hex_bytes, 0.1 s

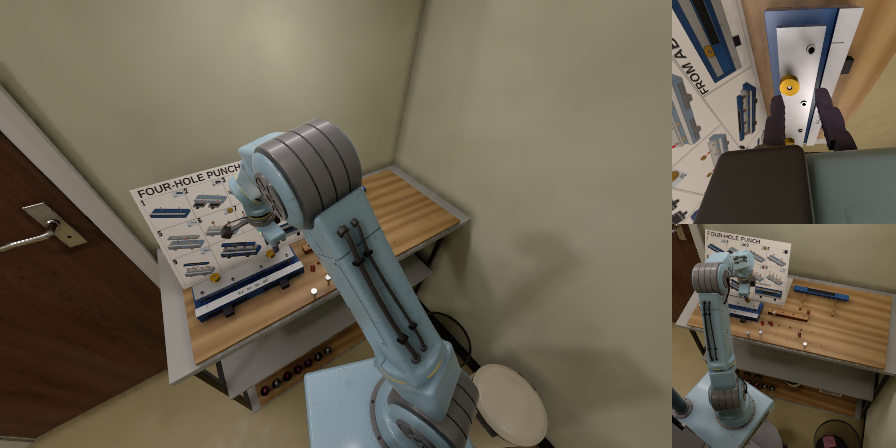R -193 521 451, 0 100 0, 67 0 -74, 31. Head -12 45. Camera 642, 0 71 71, 100 0 0

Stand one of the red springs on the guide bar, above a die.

83887681480780168EAD9800800
